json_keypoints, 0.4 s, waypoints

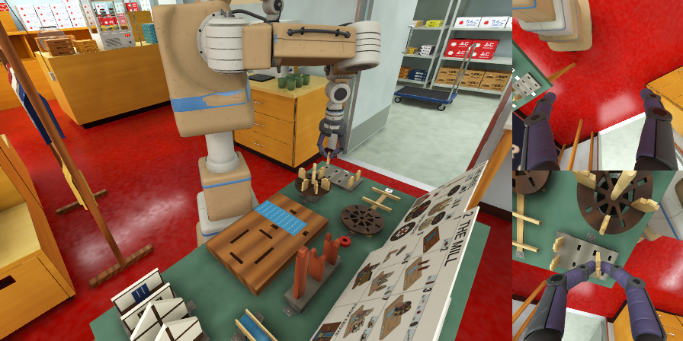R 387 -121 123, 1 0 -100, -73 68 -1, 0, tips 0 -8 145, 0 9 146. L 318 317 363, 0 0 -100, -1 100 0, 126, tips 0 75 146, 0 -74 147. Base. Camera -70 -834 597, 20 81 -55, 96 -27 -4
{"right": {"points": [386.1, -120.4, 242.9, 394.3, -127.7, 122.9, 379.4, -113.8, 122.8], "thumb": [0.0, -8.4, 145.0], "index": [0.0, 8.6, 145.8]}, "left": {"points": [318.1, 317.6, 483.0, 317.8, 390.3, 362.8, 318.5, 244.2, 363.2], "thumb": [0.0, 74.6, 146.0], "index": [0.0, -74.0, 146.6]}, "base": [0.0, 0.0, 0.000]}

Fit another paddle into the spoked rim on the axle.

{"right": {"points": [318.4, -127.8, 239.5, 328.4, -131.3, 119.6, 309.3, -125.3, 119.5], "thumb": [0.0, 3.3, 139.4], "index": [0.0, -9.6, 136.7]}, "left": {"points": [317.6, 316.2, 483.3, 317.9, 389.4, 363.4, 318.4, 243.3, 363.2]}, "base": [0.3, -0.4, 0.001]}
